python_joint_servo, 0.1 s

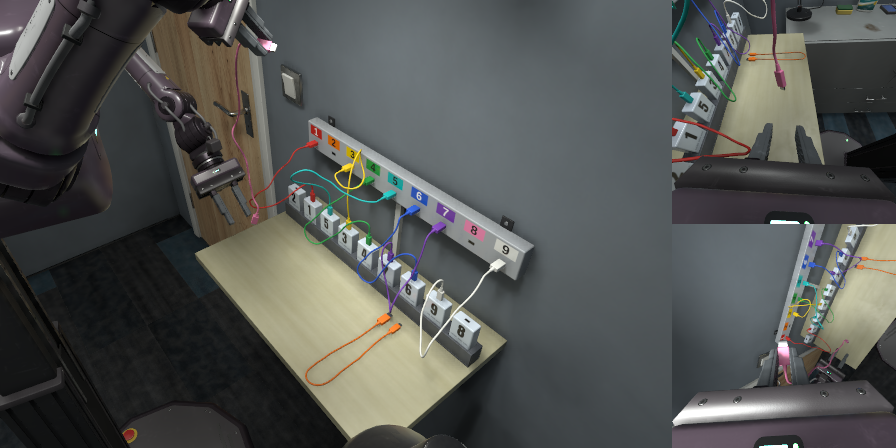R joints 143 35 -91 131 -71 11 -110, 405 -9 548, 59 29 -75, -59 -48 -65, 15. L joints 70 71 -120 118 -10 6 -142, 352 115 134, 18 -73 -66, -98 -15 -10, 32. Torso joints 947. Base. Camera 174 -731 796, 35 69 -63, 89 -45 0
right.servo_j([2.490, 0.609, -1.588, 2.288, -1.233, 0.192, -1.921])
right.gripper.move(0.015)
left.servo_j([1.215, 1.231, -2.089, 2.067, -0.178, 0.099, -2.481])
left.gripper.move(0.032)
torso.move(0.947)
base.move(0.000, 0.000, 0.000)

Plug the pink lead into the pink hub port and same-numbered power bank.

right.servo_j([2.489, 0.611, -1.588, 2.289, -1.233, 0.192, -1.922])
right.gripper.move(0.000)
left.servo_j([1.384, 1.093, -2.082, 1.945, -0.428, 0.310, -2.488])
